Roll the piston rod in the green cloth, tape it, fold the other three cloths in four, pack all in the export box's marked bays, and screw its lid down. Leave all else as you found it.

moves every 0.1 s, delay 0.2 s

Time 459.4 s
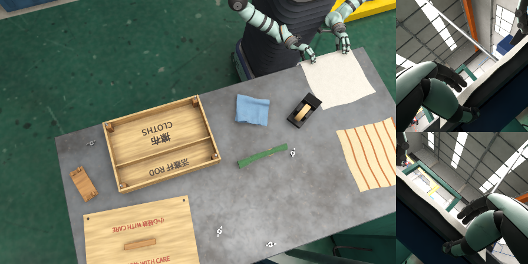C572 R635808442548544424523410463041t513510605i517564605m503563606e546773500 L675808455507544410497590543036t513486604i518437605m504437605e721772545

R499496502t500504500i500495500m500494500 L499496502t500496500i500505500m500505500
R499496502500500501500t500504500i501495500m500494500 L499496502t500496500i500505500m500505500
R499496502t500505500i501495500m500494500 L500496502t500496500i500505500m500505500
R499496502t500506500i500495500m500494500 L500496503501500500500t500496500i500505500m500505500
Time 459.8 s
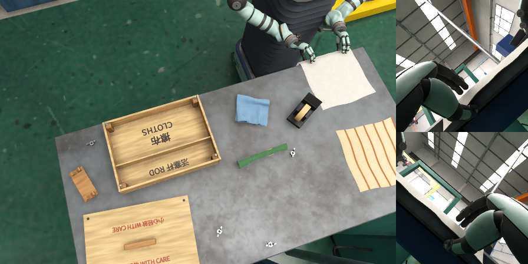C572 R635807443548545424524410462032t513513605i517559605m503557606e545773500 L675807456507544411497590544027t513482604i518442605m504442605e722772545

R499496501t500506500i500495500m500494500 L500496503t500496500i500505500m500505500
R500496501501500500500t500506500i500494500m500494500 L500496502t500496500i500505500m500505500
R500497502t500506500i500494500m500494500 Lt500495500i500505500m500506500
Rt500506500i500494500m500494500 Lt500495500i500505500m500506500
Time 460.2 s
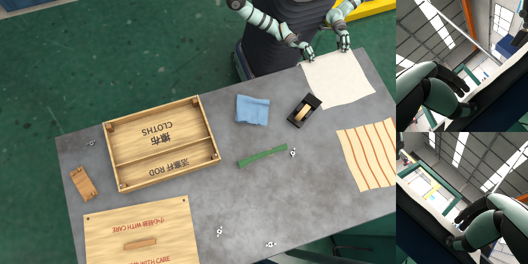C572 R634806443548545425524411462019t513520605i518553606m503550606e544773501 L675806457507545411497589545017t513478605i518448605m504448606e723771546

R500498500t500506500i500494500m500494500 Lt500495500i500505500m500506500
R500498500t500507500i500494500m500494500 Lt500495500i500505500m500506500
Rt500507499i500494499m500493499 Lt499495500i500506500m500506500
Rt500507500i500494499 Lt499495500i500506499m500506499
